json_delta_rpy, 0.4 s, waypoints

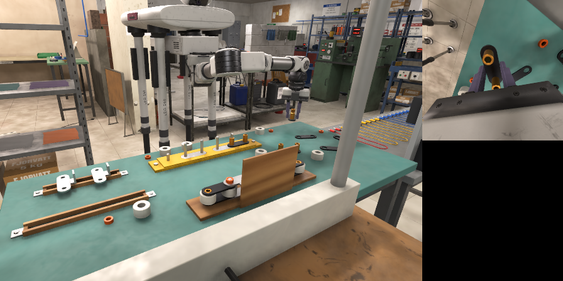R 602 250 68, 1 0 -100, 81 58 1, 32. Base. Camera 1289 -702 399, -75 54 -38, 58 81 2

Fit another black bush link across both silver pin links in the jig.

{"arm": {"position": {"x": 2.4, "y": -82.3, "z": 28.6}, "rotation": {"roll": 0.1, "pitch": 0.4, "yaw": -9.1}, "grip": 0.00}}
